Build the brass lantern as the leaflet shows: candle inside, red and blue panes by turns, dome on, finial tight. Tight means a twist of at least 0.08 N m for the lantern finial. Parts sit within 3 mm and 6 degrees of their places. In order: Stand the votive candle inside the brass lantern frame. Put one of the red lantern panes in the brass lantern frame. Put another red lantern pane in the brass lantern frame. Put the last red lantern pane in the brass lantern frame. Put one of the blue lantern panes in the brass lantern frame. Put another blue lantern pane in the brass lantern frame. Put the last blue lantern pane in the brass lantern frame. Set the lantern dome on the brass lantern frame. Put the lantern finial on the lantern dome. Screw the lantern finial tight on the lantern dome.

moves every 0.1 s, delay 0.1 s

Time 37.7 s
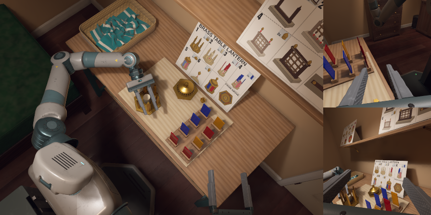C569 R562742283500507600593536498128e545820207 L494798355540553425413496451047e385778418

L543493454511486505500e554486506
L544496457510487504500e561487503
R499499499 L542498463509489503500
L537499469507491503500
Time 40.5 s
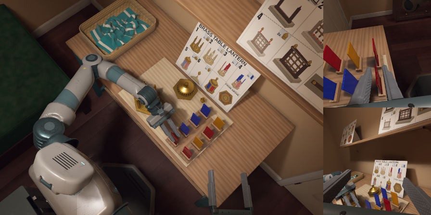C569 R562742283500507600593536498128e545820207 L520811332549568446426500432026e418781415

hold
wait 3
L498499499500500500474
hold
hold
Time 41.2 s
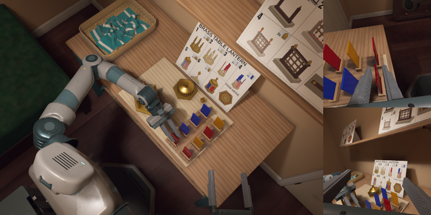C569 R562742283500507600593536498128e545820207 L520811332549568446426500432006e418781415

L499499500
L499494500
L499486500
L500475503e505482505
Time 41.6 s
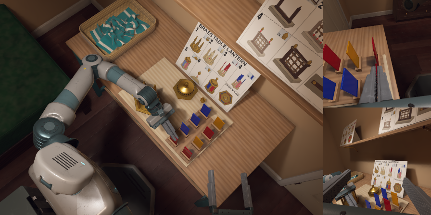C569 R562742283500507600593536498128e545820207 L520809332549568446426500432003e418780415

L500466510501502500500
L501461522501505500500
L501459536502508501500
L501458545502512502500
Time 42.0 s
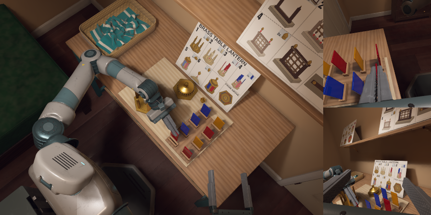C569 R562742283500507600593536498128e545820207 L520796340545570444422500437003e418771418

L501457551503514502500
L498458553503516502500
L493461554504517502500
L485465556504517502500
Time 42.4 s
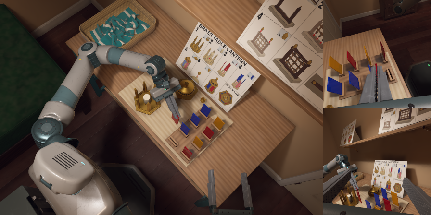C569 R562742283500507600593536498128e545820207 L520783356534572440413500450003e420761420

L476472556504517502500
L466480555504516502500
L458489552504516501500
L455495546504514501500
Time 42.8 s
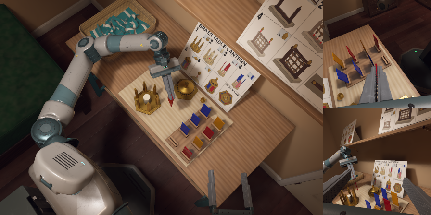C569 R562742283500507600593536498128e545820207 L509775377520575437404500471003e417755422

L457500540504512501500
R499499499 L465505530503509501500
L475510521502506501500
L485511512
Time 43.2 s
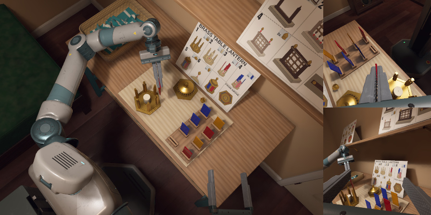C569 R562742283500507600593536498128e545820207 L498776387513577438402501480003e410754423

hold
L497503501
hold
hold
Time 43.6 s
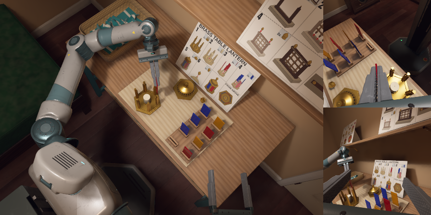C569 R562742283500507600593536498128e545820207 L497778388512577438402500481003e409755423

hold
L498504500501500500500
L498508500501499500500
L498509497
L499506496499499500500
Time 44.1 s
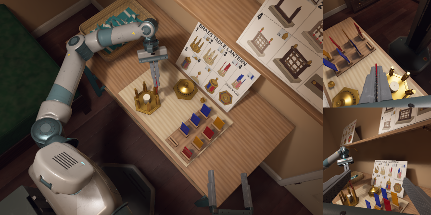C569 R562742283500507600593536498128e545820207 L496781388512578439402500480003e408756423

L499504500494500499500
L498503507489500498500
L497506509487500497500
L497511507490500498500
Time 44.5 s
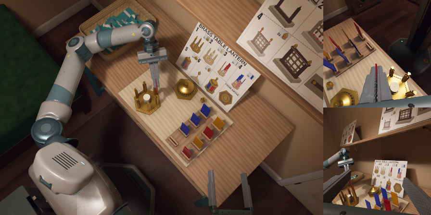C569 R562742283500507600593536498128e545820207 L496782390514571431402500480003e406759423

L498520503
L499529501e497512498
L499539500
L499546500
